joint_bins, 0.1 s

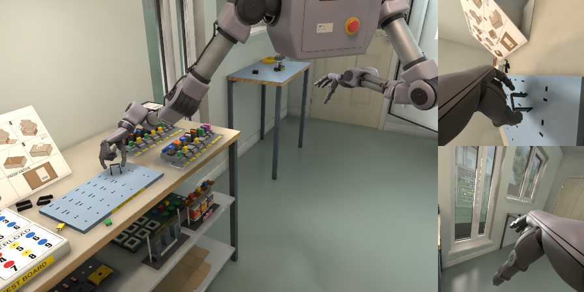R joints -46 11 139 17 -26 17, 316 -239 211, 45 38 -81, 89 -17 42, 96, tips 15 -12 123, 26 105 124, 5 106 125, -16 106 122, -40 102 103. L joints 2 35 56 -9 -90 78, 219 690 59, -57 2 -82, 12 -99 -10, 30, tips 15 -14 124, 23 -78 125, 5 -40 88, -11 -40 66, -27 -38 59. Torso joints 641. Base. Camera -943 579 655, 87 -23 -44, -27 -96 -3

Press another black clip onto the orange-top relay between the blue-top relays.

128 128 128 128 128 128 255 128 128 128 128 128 128 128 128 128 128 128 128 128 128 128 128 128 128 128 128 128 78 128 128 128 128 128 128 128 128 130 128 128 128 128 128 128 128 128 128 128
